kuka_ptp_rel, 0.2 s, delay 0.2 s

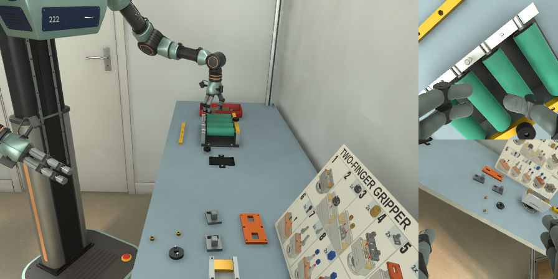R joints -50 67 117 32 1 74, 387 -327 1003, 71 43 -56, 68 -60 41, 126, tips 0 -75 146, 12 74 147, -12 74 147. L joints -3 44 86 44 -84 -106, 395 497 911, -1 0 -100, 23 97 0, 32, tips 0 25 130, 12 -24 131, -12 -24 130. Torso joints 884. Base. Camera 989 -798 1406, -39 83 -41, 90 44 3

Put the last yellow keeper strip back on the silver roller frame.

L: PTP_REL {A1 -10.47, A2 4.95, A3 8.33, A4 1.73, A5 5.50, A6 -8.37}
L: GRIP(32.2)
